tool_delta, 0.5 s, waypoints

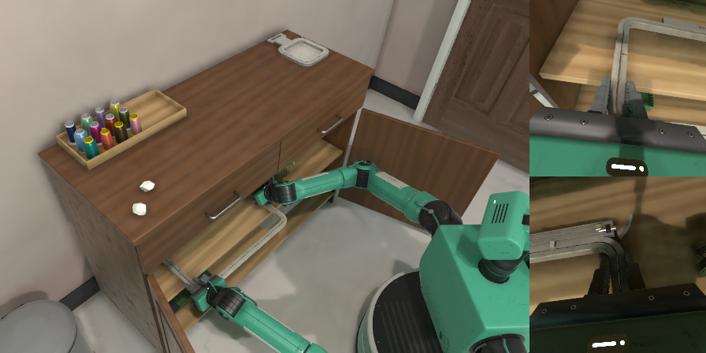R 20 1252 1144, -59 60 54, 67 -1 74, 23. L -165 1252 723, -66 47 58, 67 1 74, 23. Camera 1652, 4 71 70, 100 -6 0

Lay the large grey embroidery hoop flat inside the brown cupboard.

R499499511500500500477 L498502512501500500477
